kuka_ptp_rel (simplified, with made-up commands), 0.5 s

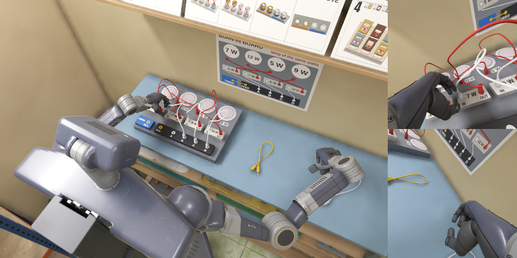R joints 63 65 -46 48 73 -81 -58, 544 -518 73, 0 0 -100, 87 49 0, 6, tips 18 32 107, 18 62 108, 6 44 74, -10 40 66, -22 39 60. L joints 64 48 -78 112 32 -71 46, 519 197 88, 15 -23 -96, -98 -13 -12, 28, tips 15 -26 124, 24 -69 125, 6 -69 125, -10 -40 66, -21 -39 59. Torso joints 525. Base. Camera -112 -419 1202, 44 33 -83, 47 -88 -9

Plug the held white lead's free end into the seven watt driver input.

R: PTP_REL {A1 -0.06, A2 -0.01, A3 0.00, A4 -0.15, A5 0.00, A6 0.06, A7 -0.09}
R: GRIP(6.1)
L: PTP_REL {A1 14.63, A2 0.24, A3 1.81, A4 12.51, A5 17.06, A6 -6.27, A7 -9.88}
L: GRIP(26.1)
L: SET_index({index_x -0.1, index_y 1.1, index_z 0.5})
L: SET_middle({middle_x -0.4, middle_y 2.2, middle_z 0.0})
L: SET_ring({ring_x 0.0, ring_y -0.1, ring_z -1.3})
L: SET_little({little_x -0.2, little_y 0.1, little_z 1.0})
